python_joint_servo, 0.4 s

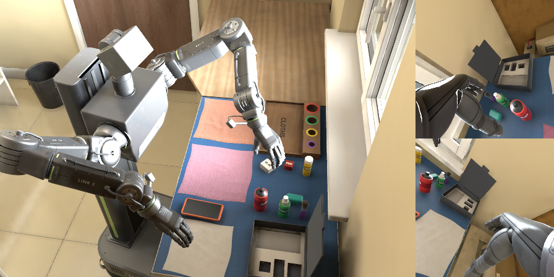R joints 21 137 -21 136 105 -32 35, 381 -346 227, 0 0 -100, 100 0 0, 81, tips 13 -10 103, 18 89 104, 3 90 105, -11 90 102, -24 88 86. L joints 121 28 -112 105 83 -49 56, 538 6 220, 5 -6 -100, -88 47 -7, 73, tips 13 3 105, 18 -82 106, 3 -83 105, -10 -83 102, -24 -83 89. Torso joints 619. Base. Camera 745 -858 1247, -29 62 -72, 92 38 -5
right.servo_j([0.363, 2.393, -0.372, 2.368, 1.835, -0.552, 0.608])
right.gripper.move(0.081)
right.move_thumb(0.013, -0.010, 0.103)
right.move_index(0.018, 0.089, 0.104)
right.move_middle(0.003, 0.090, 0.105)
right.move_ring(-0.011, 0.090, 0.102)
right.move_little(-0.024, 0.088, 0.086)
left.servo_j([2.115, 0.494, -1.949, 1.825, 1.442, -0.856, 0.976])
left.gripper.move(0.073)
left.move_thumb(0.013, 0.003, 0.105)
left.move_index(0.018, -0.082, 0.106)
left.move_middle(0.003, -0.083, 0.105)
left.move_ring(-0.010, -0.083, 0.102)
left.move_little(-0.024, -0.083, 0.089)
torso.move(0.619)
base.move(0.000, 0.000, 0.000)

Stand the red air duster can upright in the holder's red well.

left.servo_j([1.945, 0.542, -1.900, 1.776, 1.550, -0.646, 0.487])
left.move_thumb(0.013, 0.004, 0.105)
left.move_index(0.018, -0.082, 0.105)
left.move_middle(0.003, -0.082, 0.105)
left.move_ring(-0.010, -0.082, 0.102)
